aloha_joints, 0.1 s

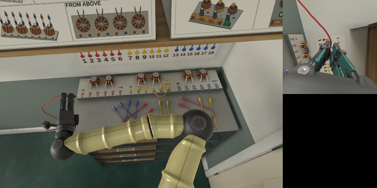R joints 104 19 86 133 14 88 33, 621 187 329, 91 40 -6, 22 -37 90, 10. Torso joints 588. Base. Camera 302 -233 965, 53 13 -84, 20 -98 -3
[1.818, 0.336, 1.508, 2.319, 0.247, 1.543, 0.579, 0.09, 0.588, 0.000, 0.000, 0.000]

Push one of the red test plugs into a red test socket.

[1.736, 0.265, 1.523, 2.290, 0.228, 1.763, 0.736, 0.06, 0.588, 0.000, 0.000, 0.000]
